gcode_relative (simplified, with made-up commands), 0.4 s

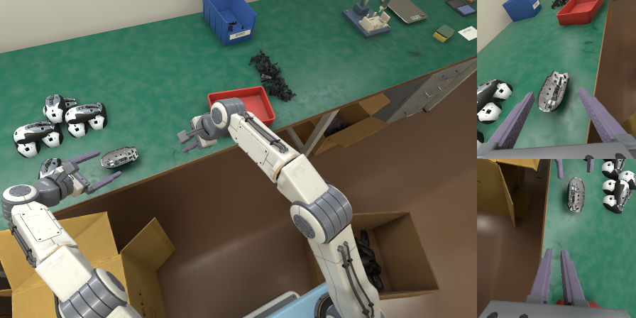R 892 13 130, 33 38 -86, 93 -1 36, 14. L 953 245 74, 45 -68 -58, -89 -39 -23, 80. Camera 481 111 833, 38 -28 -88, -44 -89 10

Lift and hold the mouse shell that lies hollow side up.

T1 G91 G1 X1.1 Y3.8 Z-0.5 A-0.4 B-0.2 C0.1 S14.0
T2 G91 G1 X1.3 Y-1.0 Z-3.4 A0.2 B-0.2 C0.2 S80.0
